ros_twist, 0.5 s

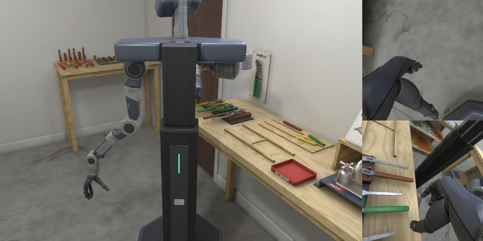R 391 -89 960, 0 -1 -100, -100 0 0, 40, tips 15 6 124, 15 79 126, 6 44 75, -10 40 66, -21 39 59. L 107 468 496, -9 -47 -88, -15 -87 48, 96, tips 15 12 123, 21 -106 124, 4 -106 125, -13 -107 122, -28 -104 102. Base. Camera -1357 -45 1612, 91 3 -41, 3 -100 0

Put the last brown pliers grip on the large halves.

right_twist: {linear: {x: 0.017, y: -0.034, z: -0.001}, angular: {x: 0.01, y: -0.01, z: -1.48}}
right_gripper: {position: 0.015}
right_thumb: {thumb_x: 0.000, thumb_y: 0.031, thumb_z: 0.000}
right_index: {index_x: 0.000, index_y: -0.020, index_z: 0.001}
right_middle: {middle_x: 0.000, middle_y: 0.000, middle_z: 0.000}
right_ring: {ring_x: 0.000, ring_y: 0.000, ring_z: 0.000}
right_little: {little_x: 0.000, little_y: 0.000, little_z: 0.000}
left_twist: {linear: {x: 0.000, y: -0.001, z: 0.001}, angular: {x: 0.00, y: 0.00, z: 0.00}}
left_gripper: {position: 0.096}
left_thumb: {thumb_x: 0.000, thumb_y: 0.000, thumb_z: 0.000}
left_index: {index_x: 0.000, index_y: 0.000, index_z: 0.000}
left_middle: {middle_x: 0.000, middle_y: 0.000, middle_z: 0.000}
left_ring: {ring_x: 0.000, ring_y: 0.000, ring_z: 0.000}
left_little: {little_x: 0.000, little_y: 0.000, little_z: 0.000}
cmd_vel: {linear: {x: 0.000, y: 0.000}, angular: {z: 0.000}}
